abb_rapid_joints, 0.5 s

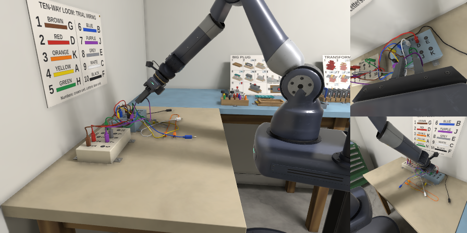R joints 11 43 88 67 21 -76, 661 -44 116, 67 21 -72, 16 -98 -13, 24. Torso joints 534. Base. Camera 193 771 349, 33 -89 -32, -94 -35 -1
MoveAbsJ [11.4,42.8,87.9,66.9,21.3,-75.8], vmax, fine, tool0;
g_MoveTo 23.8;
Set_torso [534.5];
Set_base [0.0,0.0,0.0];

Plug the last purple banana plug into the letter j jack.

MoveAbsJ [15.1,45.3,73.8,43.9,47.9,-22.5], vmax, fine, tool0;
g_MoveTo 24.4;
